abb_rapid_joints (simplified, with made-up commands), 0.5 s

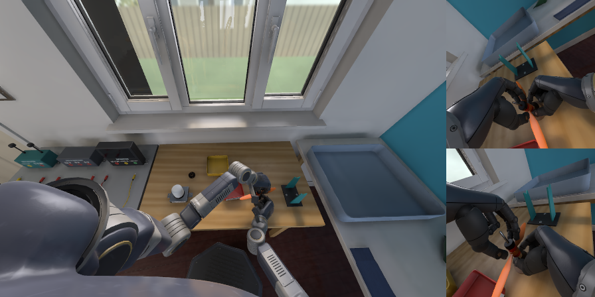R joints -29 -12 -11 74 95 45 -5, 433 -75 41, 72 45 -53, 53 -85 0, 4, tips 15 33 124, 16 59 125, 7 45 63, -10 43 56, -22 42 51. L joints -15 16 -18 78 24 -61 -31, 439 -69 86, -1 0 -100, -50 86 0, 28, tips 15 -25 124, 24 -68 125, 6 -68 125, -10 -40 65, -21 -39 58. Torso joints 690. Base. Camera 106 20 786, 61 17 -78, 27 -96 0
T_ROB_R: MoveAbsJ [-29.2,-12.4,-10.8,73.9,95.2,45.2,-4.6], v10, fine, tool0;
T_ROB_R: g_MoveTo 3.8;
T_ROB_R: Set_thumb [15.4,33.4,123.9];
T_ROB_R: Set_index [15.6,59.4,125.5];
T_ROB_R: Set_middle [6.9,44.9,63.1];
T_ROB_R: Set_ring [-10.3,43.2,55.9];
T_ROB_R: Set_little [-22.0,42.0,50.8];
T_ROB_L: MoveAbsJ [-15.1,16.2,-17.8,77.8,23.6,-61.1,-31.4], v10, fine, tool0;
T_ROB_L: g_MoveTo 27.9;
T_ROB_L: Set_thumb [15.1,-25.2,124.3];
T_ROB_L: Set_index [24.1,-68.0,125.0];
T_ROB_L: Set_middle [6.0,-68.1,124.8];
T_ROB_L: Set_ring [-9.7,-40.3,64.6];
T_ROB_L: Set_little [-21.0,-38.9,58.4];
Set_torso [690.4];
Set_base [0.0,0.0,0.0];

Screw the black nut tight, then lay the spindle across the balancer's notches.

T_ROB_R: MoveAbsJ [-29.2,-12.3,-10.8,73.9,95.3,45.2,-4.7], v10, fine, tool0;
T_ROB_R: g_MoveTo 0.0;
T_ROB_R: Set_thumb [20.0,64.3,109.9];
T_ROB_R: Set_index [22.6,26.6,108.5];
T_ROB_R: Set_ring [-10.7,42.7,55.4];
T_ROB_R: Set_little [-21.6,42.0,50.8];
T_ROB_L: MoveAbsJ [-56.6,15.5,13.7,78.6,-27.9,-65.9,43.7], v400, fine, tool0;
T_ROB_L: g_MoveTo 28.0;
T_ROB_L: Set_thumb [14.4,-25.5,124.4];
T_ROB_L: Set_index [24.1,-68.1,125.0];
T_ROB_L: Set_ring [-9.7,-40.2,65.9];
T_ROB_L: Set_little [-20.6,-39.4,59.7];
